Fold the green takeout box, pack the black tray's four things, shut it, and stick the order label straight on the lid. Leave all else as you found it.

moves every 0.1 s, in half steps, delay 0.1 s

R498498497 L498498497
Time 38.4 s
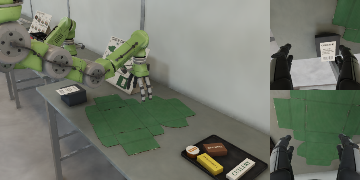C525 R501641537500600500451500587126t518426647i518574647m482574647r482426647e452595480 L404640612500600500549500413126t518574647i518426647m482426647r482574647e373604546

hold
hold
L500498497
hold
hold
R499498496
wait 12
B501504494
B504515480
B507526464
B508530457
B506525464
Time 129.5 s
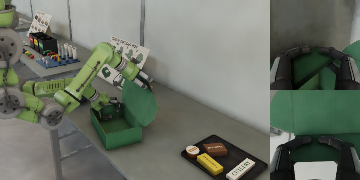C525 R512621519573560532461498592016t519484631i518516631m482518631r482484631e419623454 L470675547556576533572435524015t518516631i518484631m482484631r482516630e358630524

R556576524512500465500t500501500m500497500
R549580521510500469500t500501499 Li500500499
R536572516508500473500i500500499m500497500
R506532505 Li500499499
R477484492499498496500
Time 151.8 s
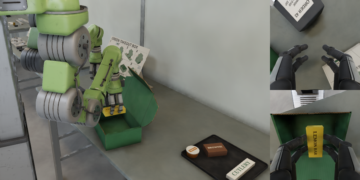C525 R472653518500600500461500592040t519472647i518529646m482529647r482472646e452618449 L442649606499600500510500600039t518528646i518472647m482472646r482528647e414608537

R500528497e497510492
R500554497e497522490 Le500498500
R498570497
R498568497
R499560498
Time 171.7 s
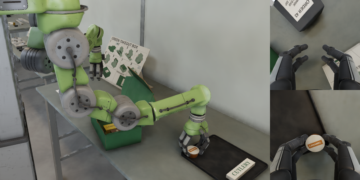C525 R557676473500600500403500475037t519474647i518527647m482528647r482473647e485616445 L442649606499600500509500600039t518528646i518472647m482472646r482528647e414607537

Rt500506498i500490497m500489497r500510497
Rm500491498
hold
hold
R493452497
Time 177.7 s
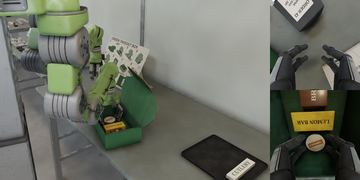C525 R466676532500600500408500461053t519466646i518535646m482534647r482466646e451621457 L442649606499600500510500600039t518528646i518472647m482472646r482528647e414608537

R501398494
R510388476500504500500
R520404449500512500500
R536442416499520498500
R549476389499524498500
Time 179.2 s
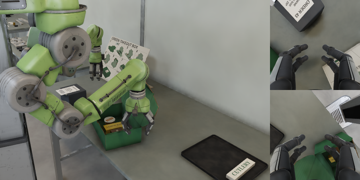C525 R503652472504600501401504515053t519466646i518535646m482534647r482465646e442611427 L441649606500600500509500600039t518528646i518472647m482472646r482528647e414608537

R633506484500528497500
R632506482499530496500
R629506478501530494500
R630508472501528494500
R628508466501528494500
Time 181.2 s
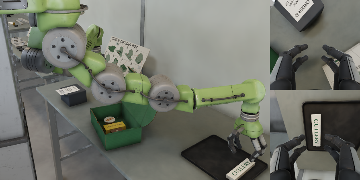C525 R599659448510599501437506578053t519466646i518535646m482534647r482465646e516594438 L442649606499600500509500600039t518528646i518472647m482472646r482528647e414608537

R498562501501500494500t500501500i500498500m500499500r500502500
R496568501501500494500t500504499i500495499m500494499r500506499
R497558500t500500501i500501500m500501500r500499500
R499544498t500499500
R499530498i500502501r500497501
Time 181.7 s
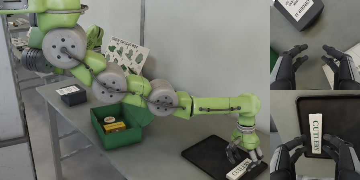C525 R600673448513599501438507578045t518469646i518530646m482530646r482470646e516598438 L442649606499600500509500600039t518528646i518472647m482472646r482528647e414608537

R497516500t500499500
R497510500
hold
hold
hold
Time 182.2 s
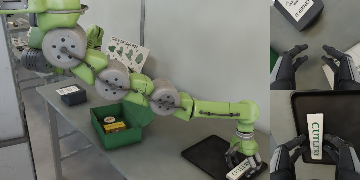C525 R600678448513599501438508578049t518467647i518532647m482532647r482467647e517597438 L442649606499600500509500600039t518528646i518472647m482472646r482528647e414608537

hold
Rt500503500i500497500m500497500r500503500
Rt500505500i500495500m500495500r500505500
Rt500505500r500505500
Rt500505500i500495500m500495500r500505500
Rt500505500i500495500m500495500r500505500
Rt500505500i500495500m500495500r500505500
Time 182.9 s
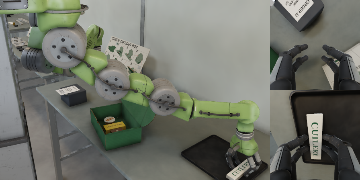C525 R600678448513599501438507578037t518473647i518527647m482527647r482473647e517597438 L442649606499600500509500600039t518528646i518472647m482472646r482528647e414608537

Rt500505500i500495500m500495500r500505500
Rt500501500i500498500m500498500r500502500
Rt500504499i500493498m500493498r500507498
Rt500507497i500489496m500489496r500511496
Ri500489497
Ri500490497m500490497r500510497
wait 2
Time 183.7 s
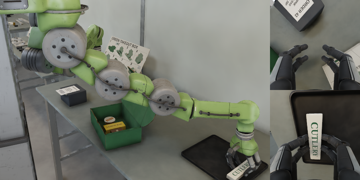C525 R600678448513599501438508578031t518477646i518524646m482523646r482476646e517597438 L442649606499600500509500600039t518528646i518472647m482472646r482528647e414608537

hold
hold
R496498501
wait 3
R491448501500498500500
R479406505500496500500
R443418516500488500500
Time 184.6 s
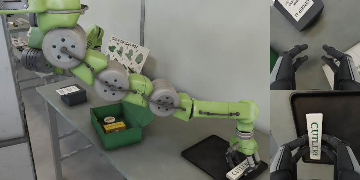C525 R599674449513599501437507577031t518477646i518524646m482523646r482476646e515598438 L442649606499600500509500600039t518528646i518472647m482472646r482528647e414608537

R405456528498480501500
R383484536500476503500
R383494539500474503500
R382502537498474504500
R382504537498474504500
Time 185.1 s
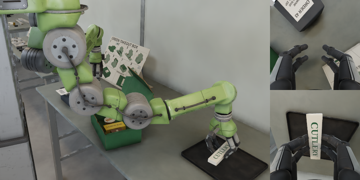C525 R577662456513599503425508566031t518477646i518524646m482523646r482476646e494612439 L442649606499600500509500600039t518528646i518472647m482472646r482528647e414608537

R382504537500474503500
R380502538501472504500
R380502538501472504500
R381502536500474503500
R380498528500474503500
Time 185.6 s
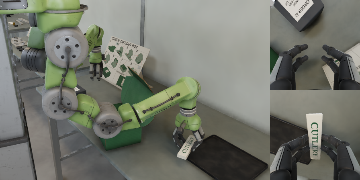C525 R546663466511599505412508546031t518477646i518524646m482523646r482476646e469620438 L442649606499600500510500600039t518528646i518472647m482472646r482528647e414608537

R379492519500472503500
R379482502501472504500
R379474485500472503500
R384466472501472502500
R386462468501472502500
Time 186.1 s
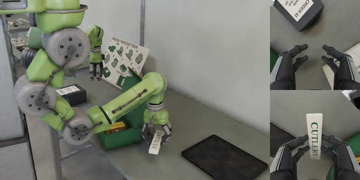C525 R516659469509599507403507524031t518477646i518524646m482523646r482476646e445620429 L442649606499600500510500600039t518528646i518472647m482472646r482528647e414608537

R388462481500470503500
R392468503500468503500
R410482546501468502500
R434494583501468502500
R453504607501470502500e561506513 Le500502500
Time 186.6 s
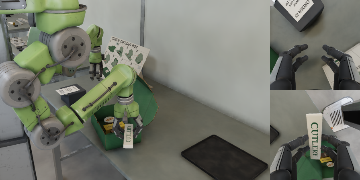C525 R488651469507599510400508497031t518477646i518524646m482523646r482476646e429615415 L441649606500600500510500600039t518528646i518472647m482472646r482528647e414608537

R463508617502472503500
R467508619504474502500
R467506616503474500500
R467506609503476500500
R471506597504478499500
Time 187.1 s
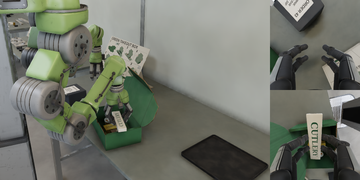C525 R478653498504599511404507473031t518477646i518524646m482523646r482476646e444617426 L442649606499600500509500600039t518528646i518472647m482472646r482528647e414608537

R480504565504484499500
R488500535
hold
R498498501
hold
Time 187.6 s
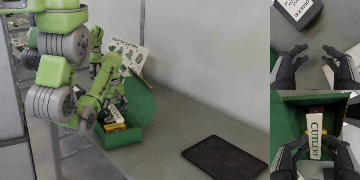C525 R474654514503599513408508462031t518477646i518524646m482523646r482476646e449618437 L442649606499600500510500600039t518528646i518472647m482472646r482528647e414608537

hold
R499500498500498500500
hold
R499514498
R499544498
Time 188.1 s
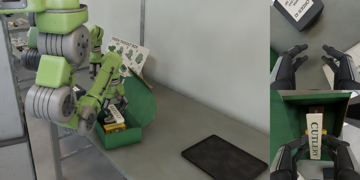C525 R474654514503599513408508461031t518477646i518524646m482523646r482476646e449618437 L442649606499600500509500600039t518528646i518472647m482472646r482528647e414608537

R498562497
R499560496
R499548496
R499538498
R499524498
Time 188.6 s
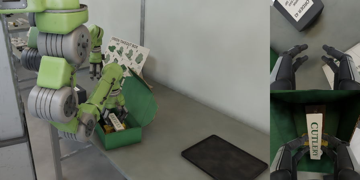C525 R474667514502599513408507461031t518477646i518524646m482523646r482476646e448623435 L442649606499600500509500600039t518528646i518472647m482472646r482528647e414608537

hold
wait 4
R500500497
hold
R500500497
hold
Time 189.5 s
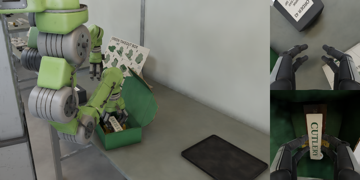C525 R474671514503599513408508461031t518477646i518524646m482523646r482476646e448625434 L442649606499600500509500600039t518528646i518472647m482472646r482528647e414608537

hold
Rt500505499i500493498m500493498r500507498
Rt500502500i500498500m500498500r500502500
Rt500499500i500501500m500501500r500499500
Rt500499500i500501500m500501500r500499500
Rt500498500i500502500m500502500r500498500
Rt500498500i500502500m500502500r500498500
Rt500497500i500503500m500503500r500497500
Rt500497500i500503500m500503500r500497500
Rm500503500
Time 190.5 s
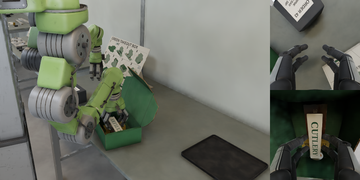C525 R474671514503599513408508461040t518472647i518528647m482528647r482472647e448625434 L442649606499600500510500600039t518528646i518472647m482472646r482528647e414608537

Rt500498500r500498500
Ri500501500
hold
R498490497
R499446496
R503404490500504500500
R517406458498522504500
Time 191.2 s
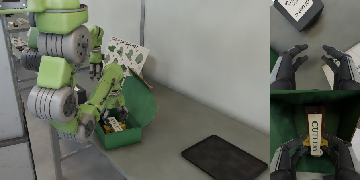C525 R474664513503599514408508462044t518470647i518530647m482530647r482470647e448623434 L442649606499600500509500600039t518528646i518472647m482472646r482528647e414608537

R533434418495542506500
R543466391491554509500
R548484380490560507500
R551492378489562505500
R551494378489562505500
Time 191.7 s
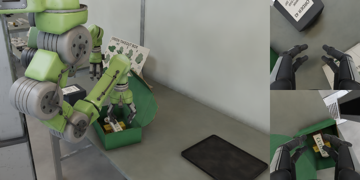C525 R484651490501600508400501502044t518470647i518530647m482530647r482470647e444617426 L442649606499600500509500600039t518528646i518472647m482472646r482528647e414608538

R547494383489560505500
R540496398490554503500
R528496429491536501500
R514498461494520499500
R506500484
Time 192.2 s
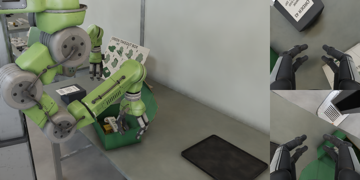C525 R494650466500600501410499543044t518470647i518530647m482530647r482470647e436613422 L442649606500600500509500600039t518528646i518472647m482472646r482528647e414608537

hold
hold
hold
B497501500
B488505500
R498498497 B476510500
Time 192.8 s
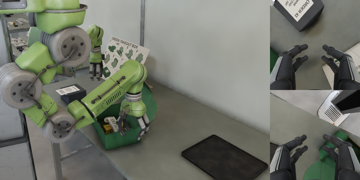C525 R494650465500600500411500545044t518470647i518530647m482530647r482470647e435613422 L442649606499600500509500600039t518528646i518472647m482472646r482528647e414608537

B463515500
B453519501
B445523501
R494498502500500500500 B441524501
B441524500
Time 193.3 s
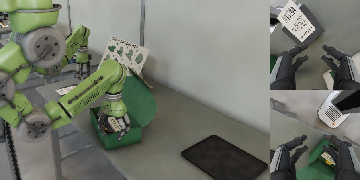C525 R472650464500600500411500545044t518470647i518530647m482530647r482470647e413612421 L419648605499600500509500600039t518528646i518472647m482472646r482528647e392608537

B444523501
B449522501
B457518501
B467513500
B479508500
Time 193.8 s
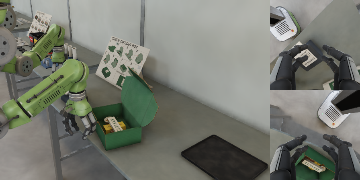C525 R441650465500600500411500545044t518470647i518530647m482530647r482470647e383612422 L388649605500600500509500600039t518528646i518472647m482472646r482528647e362608537

hold
hold
hold
hold
hold
